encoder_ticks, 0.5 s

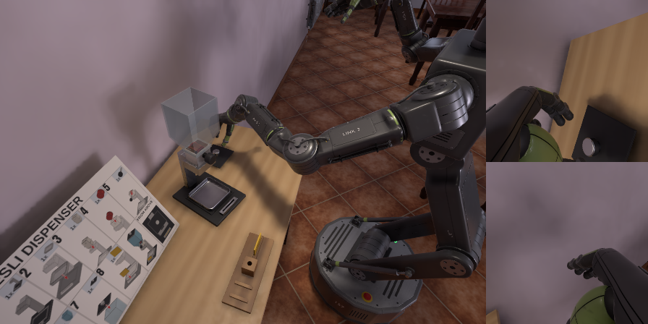R joints 55 47 -14 119 -127 89 -95, 528 -232 434, 43 65 -63, 86 -51 6, 96, tips 15 -12 123, 21 106 124, 4 106 125, -13 107 122, -28 104 102. L joints 55 38 -54 69 34 -56 6, 657 331 85, 11 37 -92, -96 29 0, 50, tips 15 -14 125, 23 -79 125, 7 -79 125, -10 -40 66, -21 -39 59. Torso joints 460. Base. Camera 28 910 762, 48 -55 -69, -76 -65 -1
2675,2583,1888,3404,606,3056,968,96,15,-12,123,21,106,124,4,106,125,-13,107,122,-28,104,102,2673,2477,1429,2836,2439,1407,2118,50,15,-14,125,23,-79,125,7,-79,125,-10,-40,66,-21,-39,59,460,0,0,2048

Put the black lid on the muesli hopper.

2675,2583,1888,3403,606,3056,968,96,15,-12,123,21,106,124,4,106,125,-13,107,122,-28,104,102,2646,2471,1414,2764,2451,1499,2095,43,15,-17,124,24,-77,125,7,-76,125,-10,-40,66,-21,-39,59,460,0,0,2048
